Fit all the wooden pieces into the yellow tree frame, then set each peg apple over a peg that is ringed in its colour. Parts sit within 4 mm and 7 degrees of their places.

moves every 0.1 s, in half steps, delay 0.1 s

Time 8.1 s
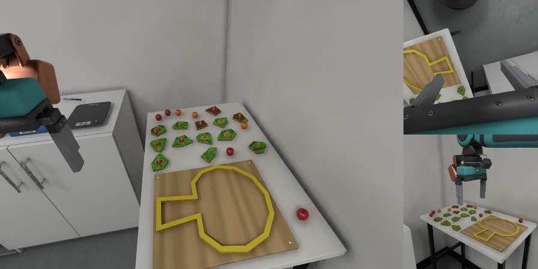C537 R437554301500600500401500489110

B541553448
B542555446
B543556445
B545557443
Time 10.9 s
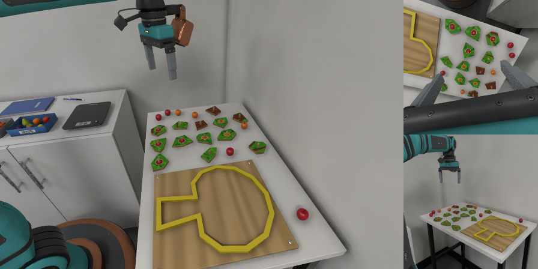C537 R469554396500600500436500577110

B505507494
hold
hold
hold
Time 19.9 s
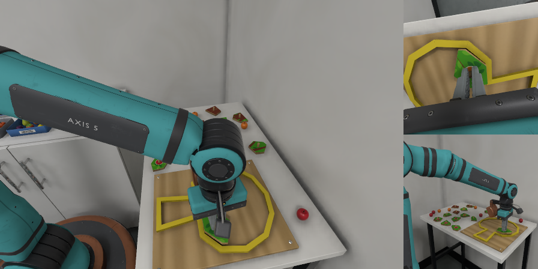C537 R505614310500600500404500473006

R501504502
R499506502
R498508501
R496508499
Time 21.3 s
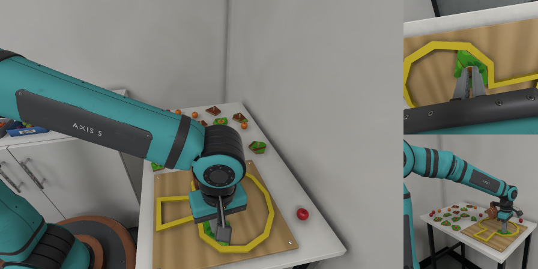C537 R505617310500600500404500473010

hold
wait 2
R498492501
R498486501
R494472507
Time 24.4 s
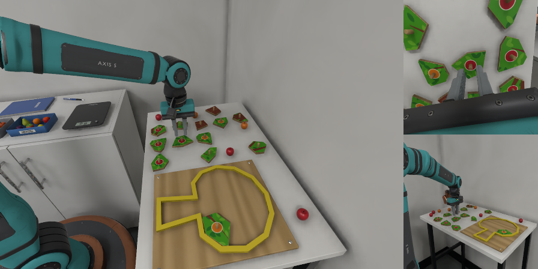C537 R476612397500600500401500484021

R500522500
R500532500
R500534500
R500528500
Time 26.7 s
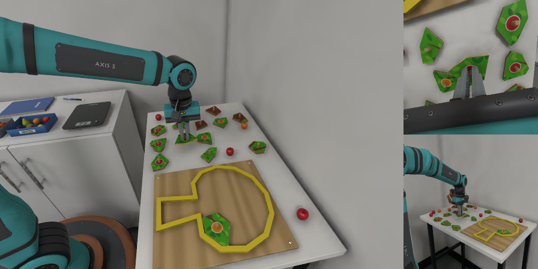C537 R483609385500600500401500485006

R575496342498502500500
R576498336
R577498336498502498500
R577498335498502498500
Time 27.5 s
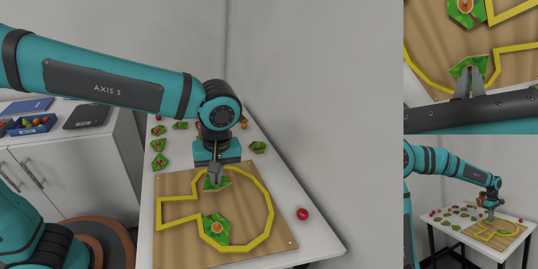C537 R507608335499600501401499487006

R567502355
R556506378
R539518414498502500500
R522528448
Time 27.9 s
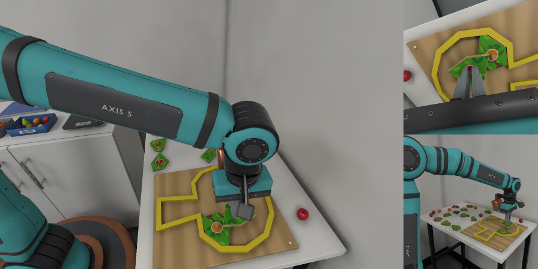C537 R518609312500600501401500488006

R511530475
R503522490
R498512498
R498504500
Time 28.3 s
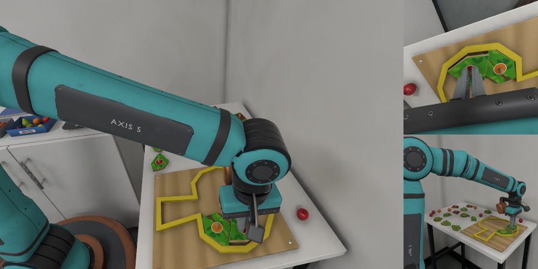C537 R520613308500600500401500489006

hold
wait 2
R498500500
R498502500500498500500
R498504500
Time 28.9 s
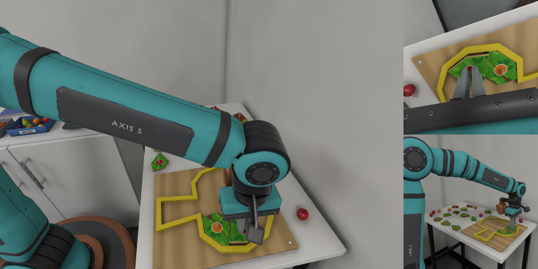C537 R520614308500600500401500489006

R498506500
R496508500
R496508498
R494508497
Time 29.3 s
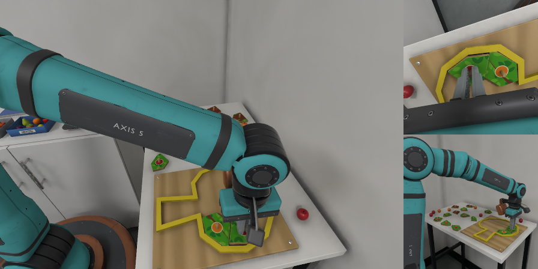C537 R520616308499600500401499488006

R495506495
R496504498
hold
hold
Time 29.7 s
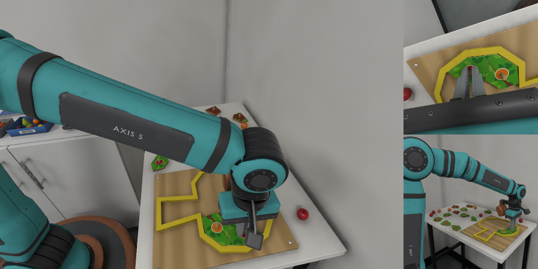C537 R520617307500600500401500488006

R498498500500500500516
hold
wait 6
R496496501
hold
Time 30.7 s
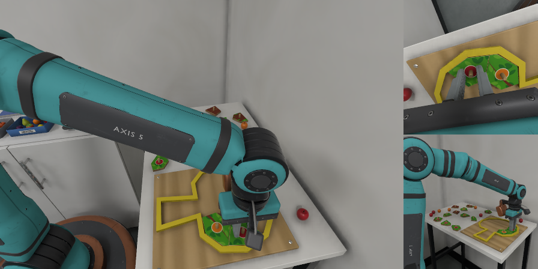C537 R520617307500600500401500488022

hold
R498492500
R498486502
R495474507
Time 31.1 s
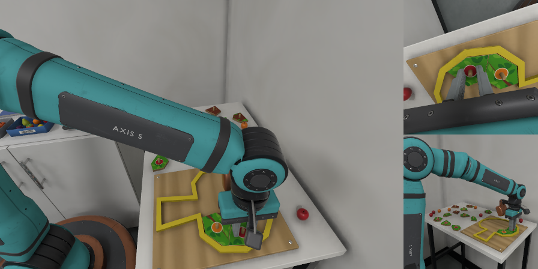C537 R520617307499600500401499488022

R494464519
R486466549
R480474584
R471484623500498500500
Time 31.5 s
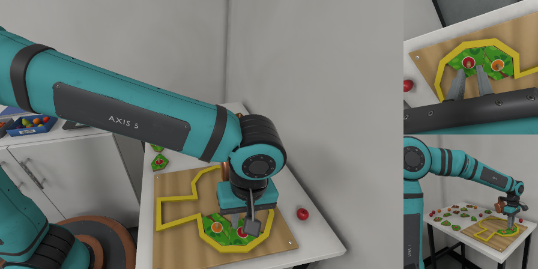C537 R519612312499600500401499488022

R464490649
R459494666
R458498672500498500500
R457498676
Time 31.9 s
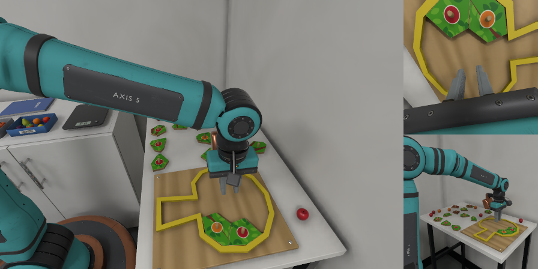C537 R514611335500600499401499487022

R456498676502498498500
R456496678502498498500
R456498676
R457498678502498500500
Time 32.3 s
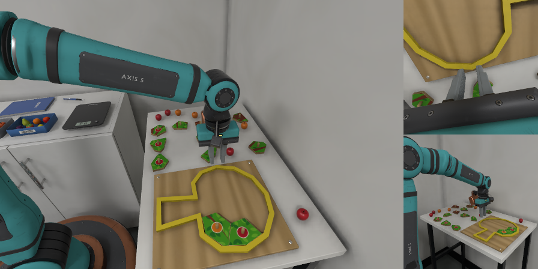C537 R507611363500600499401500486022

R457502674
R461504660502496500500
R465504638
R475502601
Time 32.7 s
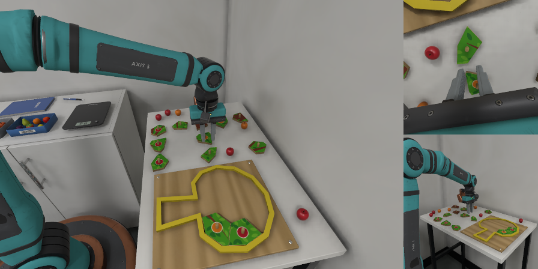C537 R501611390500600499401500485022

R484500564
hold
hold
R497498504
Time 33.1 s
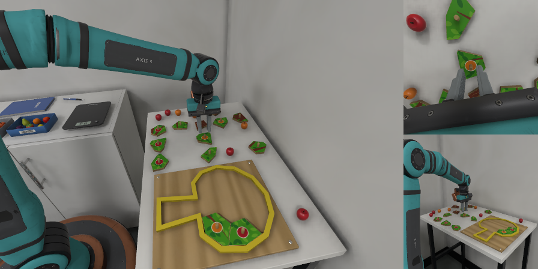C537 R498612401500600499401500484022

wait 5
R500498498
hold
hold
hold
R498506498
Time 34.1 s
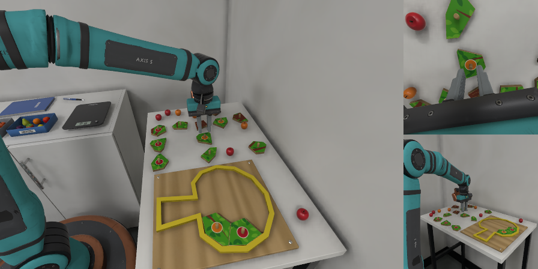C537 R498612401500600500401500484022

R500516498
R500528498
R500534498
R498532500
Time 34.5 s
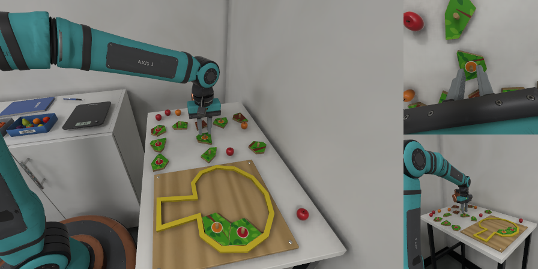C537 R499615401500600500401500484022

R498524500
R498514500
hold
hold
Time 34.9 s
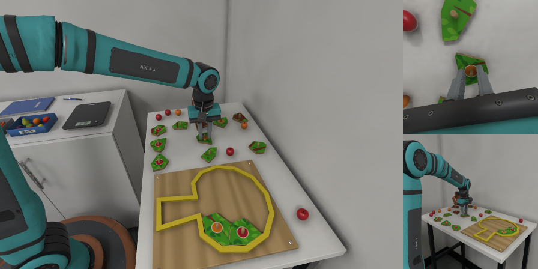C537 R499619401500600500401500484022

R498498500500500500478
hold
hold
hold
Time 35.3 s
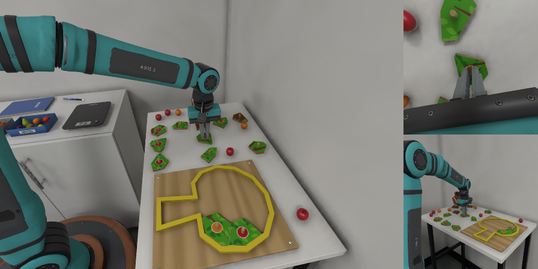C537 R499619401500600500401500484006

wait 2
R498488498
R501474496
R505452481500504500500
R515436460500508500500
R529442422500514500500
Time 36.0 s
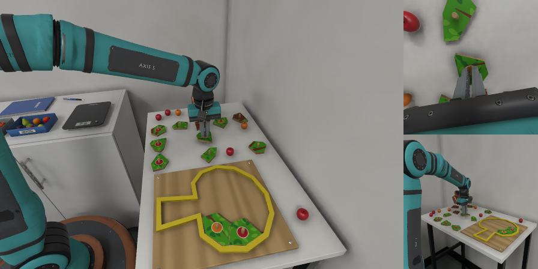C537 R499616400500600499401500484006

R541458387500520500500
R553476355500526500500
R560488339500530500500
R562494329498532500500
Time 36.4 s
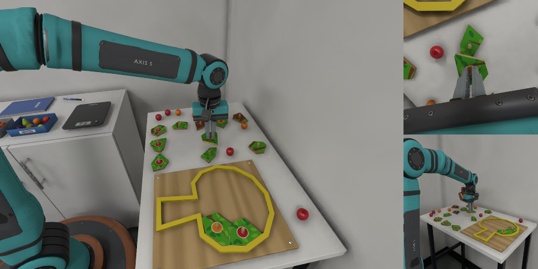C537 R505609385500600500400500494006

R565498327498532500500
R563498326498532498500
R563498325498532498500
R564498325498534498500
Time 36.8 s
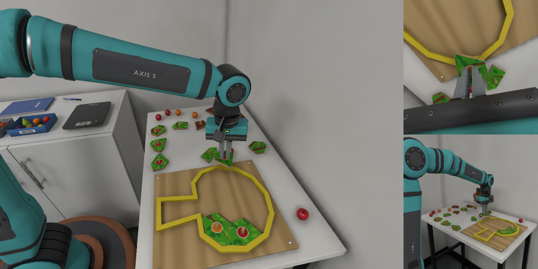C537 R515608358499600501401499512006

R563500329498532498500
R557502345498530500500
R549506365498524499500
R533516404498518499500
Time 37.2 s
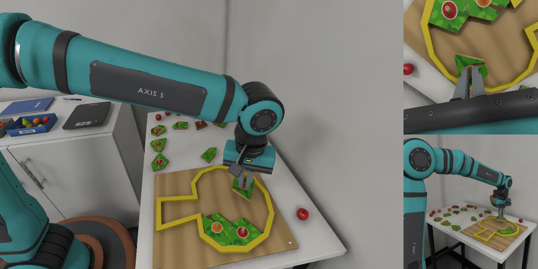C537 R526608331499600501404499529006

R520528440
R508528471
R502522489
R499514498
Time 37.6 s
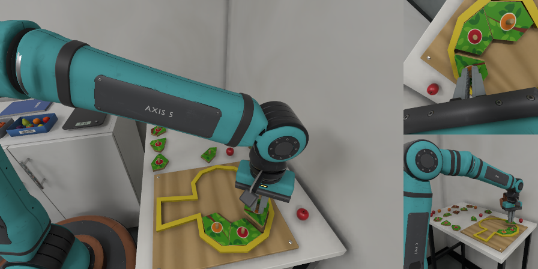C537 R530612318500600500407500537006

hold
R498500501
hold
hold
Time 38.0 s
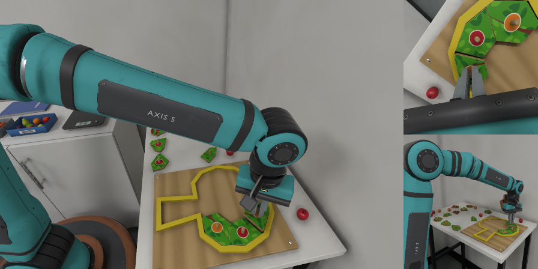C537 R530614318500600500407500537006

hold
hold
R496498501
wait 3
R496498501
R496502501
R496506501
R497508499
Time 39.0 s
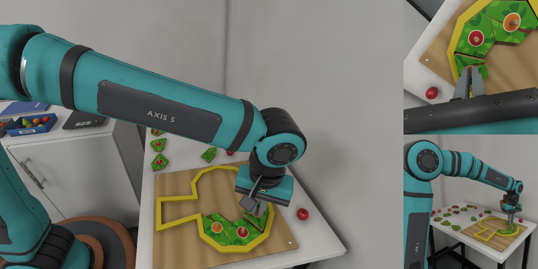C537 R530614318500600500407500537006

R499508498
R499506496
R499506496
R499506496
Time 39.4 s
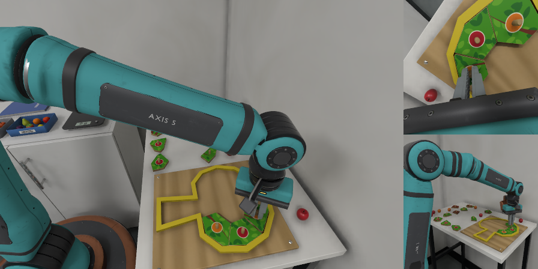C537 R530616318500600500407500537006

hold
hold
R498498501
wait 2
R498498501500500500516
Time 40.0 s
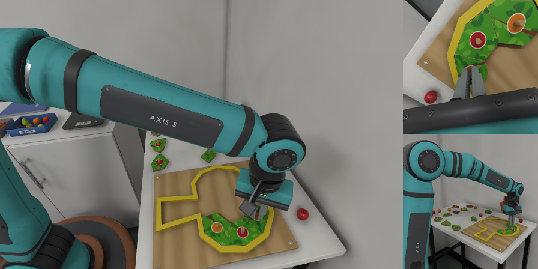C537 R530617317500600500407500537006

hold
R498496501
hold
hold
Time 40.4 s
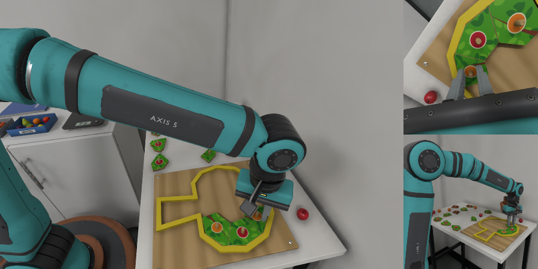C537 R530617317500600500407500537022

hold
R497492499
R496484501
R491472506
R485462517
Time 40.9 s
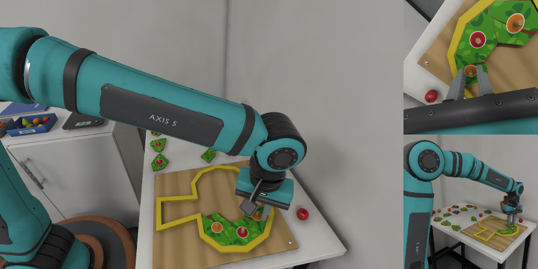C537 R530616317500600500407500537022

R465466542
R442474570
R417484600
R400490621
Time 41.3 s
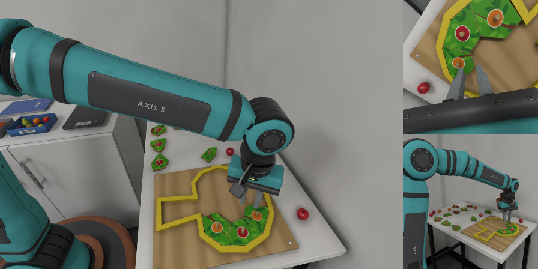C537 R525611325500600500407500537022

R390496634500498500500
R385498638
R383498640
R383498640503498501500
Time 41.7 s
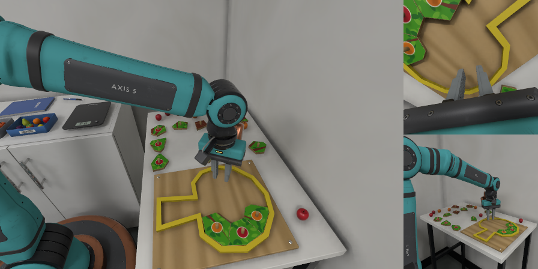C537 R508611346500600499407500536022

R381498642
R381498642503498501500
R383498641
R382498641
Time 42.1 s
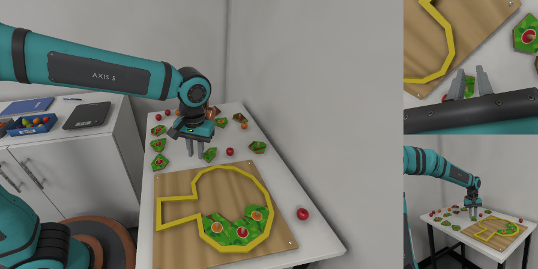C537 R489611368500600499406500535022

R382498640503498501500
R382498642
R384500641
R385500640503498501500
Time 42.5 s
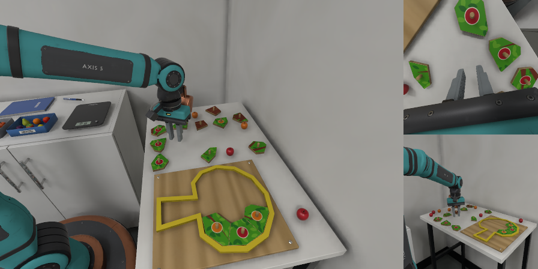C537 R471611391500600499406500534022

R394502628
R407502613
R432502582
R457502552
